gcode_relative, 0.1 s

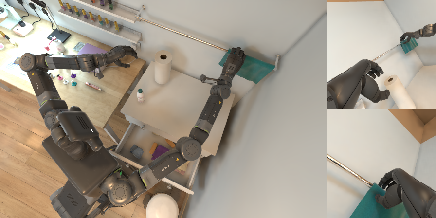R 854 -160 731, 89 29 -34, 32 11 94, 22, tips 15 29 123, 21 65 125, 4 66 125, -12 62 122, -28 65 109. L 497 211 658, 61 -30 -73, -72 17 -67, 48, tips 15 -15 124, 21 -78 126, 4 -79 126, -12 -79 122, -28 -81 109. Base. Camera 148 -302 1397, 33 25 -91, 69 -73 5

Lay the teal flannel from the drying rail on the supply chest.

T1 G91 G1 X0.0 Y0.0 Z0.0 A0.0 B0.0 C0.0 S19.1
T2 G91 G1 X0.0 Y0.0 Z0.0 A0.0 B0.0 C0.0 S48.2
